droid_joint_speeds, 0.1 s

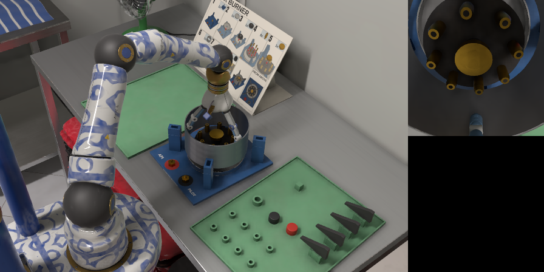R joints -49 45 -44 88 35 62 -99, 543 181 129, -1 0 -100, -10 100 0, 142, tips 0 -92 138, 75 44 144, -72 42 146. Torso joints 583. Base. Camera -149 -734 1175, 42 59 -69, 82 -58 0

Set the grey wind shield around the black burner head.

[0.00, 0.06, 0.04, 0.05, 0.02, -0.13, -0.01, 0.00, 0.000, 0.000, 0.000, 0.000, 0.000, 0.000, 0.000, 0.000, 0.000, 0.000, 0.000, 0.000, 0.00]
